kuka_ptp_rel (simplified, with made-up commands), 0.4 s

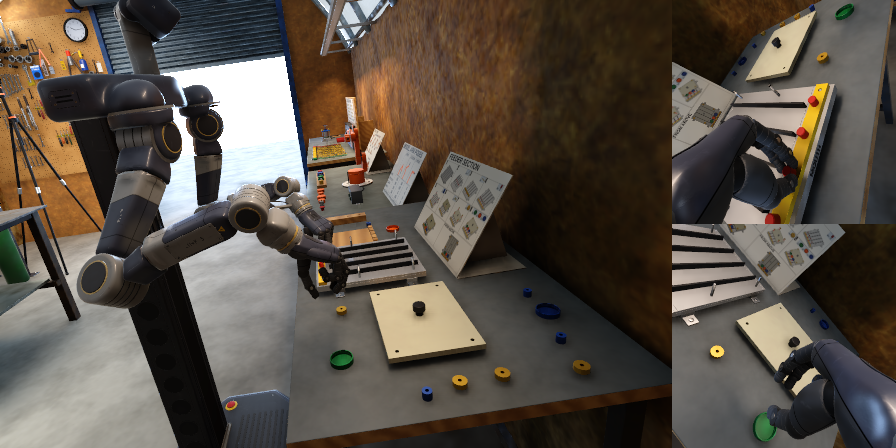R joints -76 -40 96 108 58 -74 -26, 400 -354 142, 1 0 -100, 94 34 1, 27, tips 15 25 124, 24 68 125, 6 68 125, -10 41 66, -21 39 59. L joints 25 -6 -42 106 16 -68 -30, 384 25 55, 2 -3 -100, -71 70 -4, 5, tips 15 -35 124, 24 -53 125, 7 -56 125, -10 -43 56, -22 -41 51. Torso joints 715. Base. Camera 436 -1049 519, 1 94 -33, 99 -6 -14

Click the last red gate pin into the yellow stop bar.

R: PTP_REL {A1 0.38, A2 0.09, A3 -0.15, A4 0.21, A5 0.03, A6 -0.04, A7 -0.14}
R: GRIP(27.8)
L: PTP_REL {A1 -0.20, A2 0.24, A3 -0.15, A4 1.21, A5 -0.23, A6 -1.16, A7 0.76}
L: GRIP(0.0)
